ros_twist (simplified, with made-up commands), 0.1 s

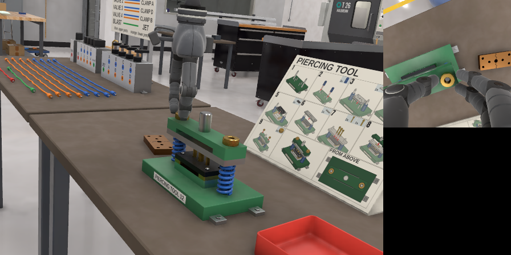R 786 -175 154, 0 1 -100, 27 96 0, 32, tips 0 -28 176, 15 27 178, -15 27 178. Base. Camera 427 -1002 360, 41 87 -27, 91 -40 10

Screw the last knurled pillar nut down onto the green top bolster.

twist: {linear: {x: 0.000, y: 0.000, z: 0.000}, angular: {x: 0.01, y: 0.02, z: 1.80}}
gripper: {position: 0.032}
thumb: {thumb_x: 0.000, thumb_y: 0.000, thumb_z: 0.000}
index: {index_x: 0.000, index_y: 0.000, index_z: 0.000}
middle: {middle_x: 0.000, middle_y: 0.000, middle_z: 0.000}
cmd_vel: {linear: {x: 0.000, y: 0.000}, angular: {z: 0.00}}
